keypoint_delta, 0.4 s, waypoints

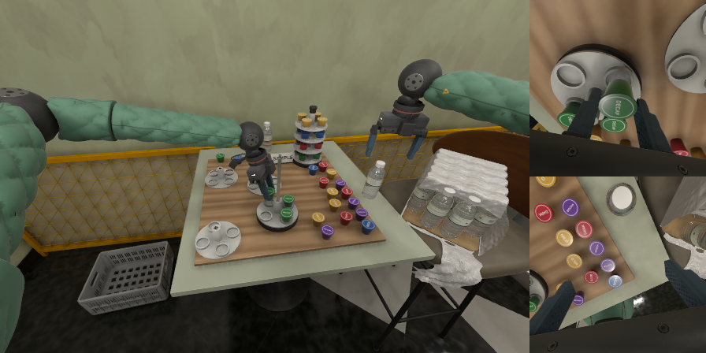R 378 323 558, 0 100 0, 99 0 -14, 110. L 14 475 561, 29 95 -10, 32 0 95, 41. Base. Camera 565, 0 59 81, 100 0 0

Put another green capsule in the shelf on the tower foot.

R500500500500501501500500501 L501503499499500497503500505 B500500500
